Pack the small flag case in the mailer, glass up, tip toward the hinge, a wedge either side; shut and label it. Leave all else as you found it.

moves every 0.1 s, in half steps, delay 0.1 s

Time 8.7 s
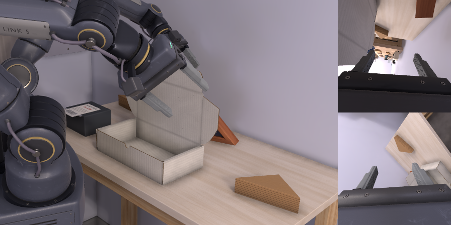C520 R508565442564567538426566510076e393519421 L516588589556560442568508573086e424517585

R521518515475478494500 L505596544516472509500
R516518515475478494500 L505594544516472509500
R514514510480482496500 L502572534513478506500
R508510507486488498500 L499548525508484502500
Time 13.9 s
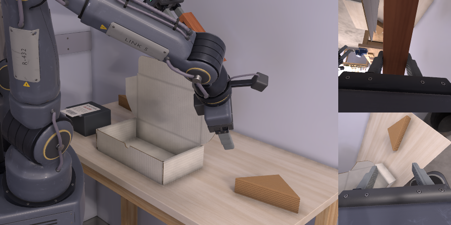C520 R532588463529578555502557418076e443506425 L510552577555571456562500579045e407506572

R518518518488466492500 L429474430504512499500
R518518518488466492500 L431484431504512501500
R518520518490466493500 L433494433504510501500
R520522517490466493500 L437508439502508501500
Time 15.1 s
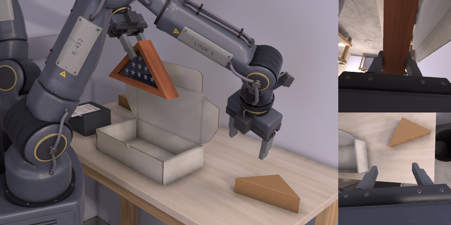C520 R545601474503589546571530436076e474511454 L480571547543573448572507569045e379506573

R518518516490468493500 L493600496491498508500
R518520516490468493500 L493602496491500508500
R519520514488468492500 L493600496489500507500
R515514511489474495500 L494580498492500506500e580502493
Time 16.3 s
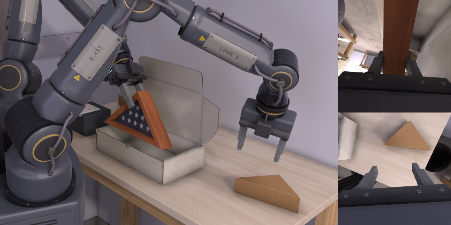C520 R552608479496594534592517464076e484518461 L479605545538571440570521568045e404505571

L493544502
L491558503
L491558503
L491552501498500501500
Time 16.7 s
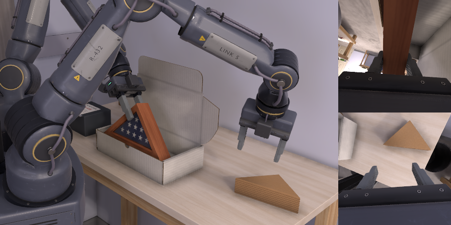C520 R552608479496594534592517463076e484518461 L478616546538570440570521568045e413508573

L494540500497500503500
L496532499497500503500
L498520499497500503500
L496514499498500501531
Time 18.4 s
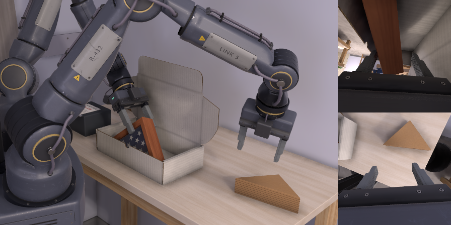C520 R552608479496594534592517464076e484518461 L482625552544572446571508569076e422512577

L505508510507500492534
L498510506
L492506500497500503500
L487504496494500506500
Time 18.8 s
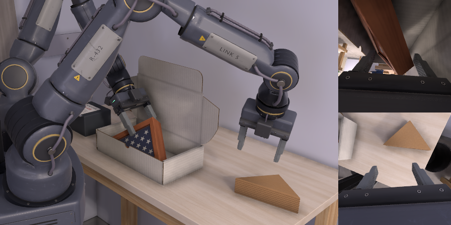C520 R552608479496594534592517464076e484518461 L483627554547572449572502570093e423513579

L483504495494500506500
L481504494494500506500
L480504492494500506500
L478506491494500506500
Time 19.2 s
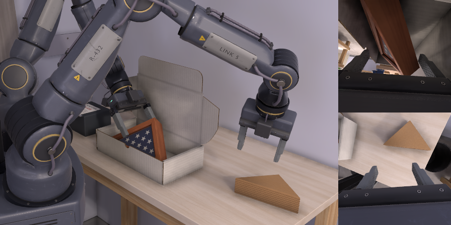C520 R552608479496594534592517464076e484518461 L480628553544572446571509570110e423514579

L478506491491500508500
L480504492491500508500
L479504494494500506500
L481504494494502506500
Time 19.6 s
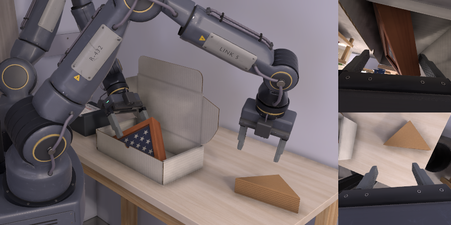C520 R552608479496594534592517464076e484518461 L476629551540571442570517569110e424514580

L485504495496502505500
L490510497508500502500
L494516498517500499500
L498520499521502498500
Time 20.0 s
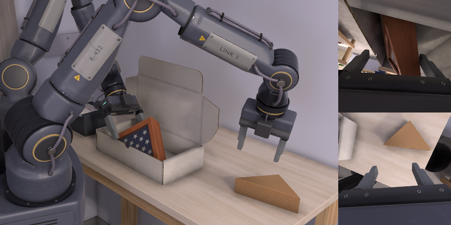C520 R552608479496594534592517464076e484518461 L474631550538573443570517569110e425515580

L498524499523504499500
L496528499524504503500
L496532501523502507500
L496536501520502508500
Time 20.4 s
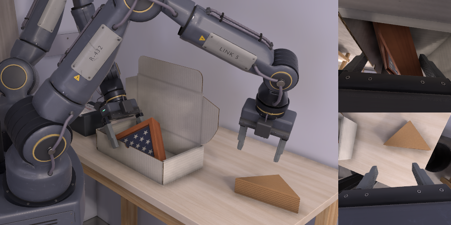C520 R552608479496594534592517464076e484518461 L473637551536582456572506570110e426514577

L493536502515502511500e538510478
L491526508512500510500e530506476
L488516511510500507500e517502478
L486506512508500507500e505498483
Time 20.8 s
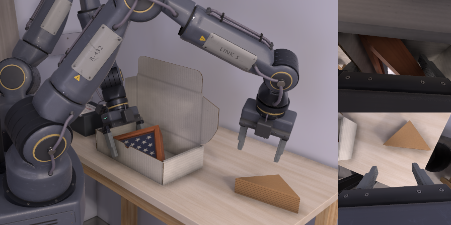C520 R552608479496594534592517463076e484518461 L472644552529589465572504570110e433516573

L484500512506500506500e500496487
L488498511e499496489
L491500508502500501500e502498492
Le503500497
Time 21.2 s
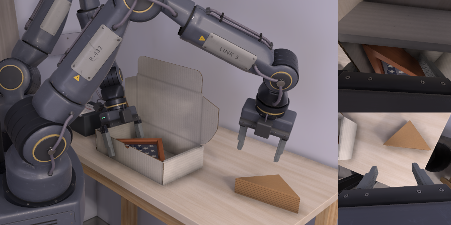C520 R552608479496594534592517464076e484518461 L470644554526591469572503570110e433515570

hold
hold
hold
R501502502499492498500 L496496501
R506508506495484496500 L494488505
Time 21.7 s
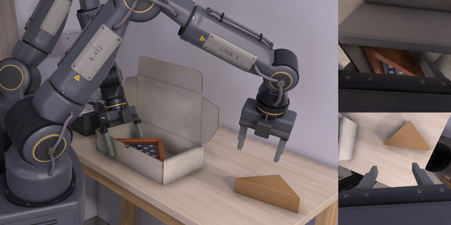C520 R552608479496594534592517464076e484518461 L470644554526591469572503570110e433515570

R514514510491476495500 L486466510
R519518514490470493500 L478442516499500498500
R521518515490466493500 L473432519497502497500
R521518515488466492500e524528530 L472430523497506497500
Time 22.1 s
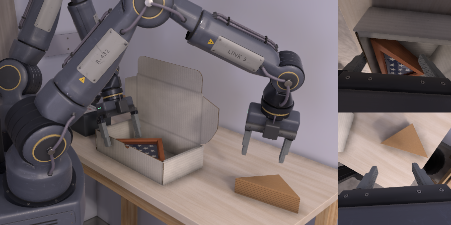C520 R556612482494596526598511482076e487522464 L466635557527591468572503570110e425510567

R522520515488466492500e522528532 L472442523499512496500
R522520515488466492500 L472454523502518494466
R523518513488466492500 L474470523504526495500
R523518513488466490500 L476480524506532494500
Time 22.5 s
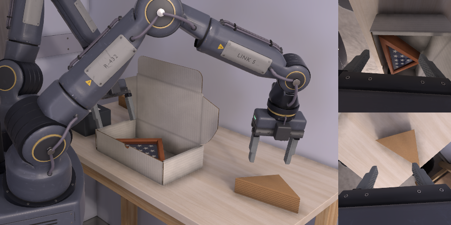C520 R561616485493599516600505507076e492527470 L461624562527590465579500561110e408505566

R522518515490466491500 L476484522506534494500
R522518515490466493500 L475484521506534494500
R523520513488466492500 L474486523506536494500
R521518513490468493500 L476488522506534494500
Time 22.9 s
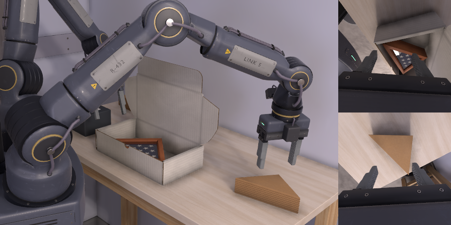C520 R567621488496600506595502533076e496533474 L455620567522590463592494539076e401504568

R517514512492474493500 L482490518506528495500
R510510507493482496500 L486492510503520497500
R505504504497490497500 L490494505
L496498501501502498500
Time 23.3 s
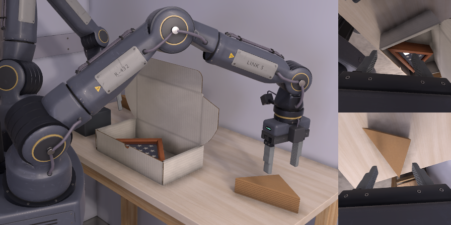C520 R570624490500600500587501549076e498537478 L452618571518591462597489521076e398504570

hold
hold
R498510499
R498524499
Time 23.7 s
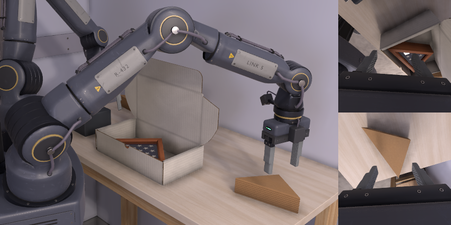C520 R571624490500600500587500549076e498537478 L452619571519591462597489521076e397504570

R498540499
R498548499e513524512
R499544498
R499532498500500500497 L498498499
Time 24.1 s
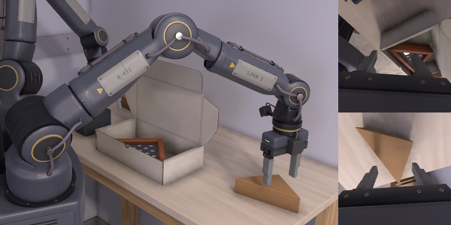C520 R570633490500600500587500549076e500540479 L452618571519591462597489521076e397504570

R499520498
R498512499
R498506499
R498500499500500500497
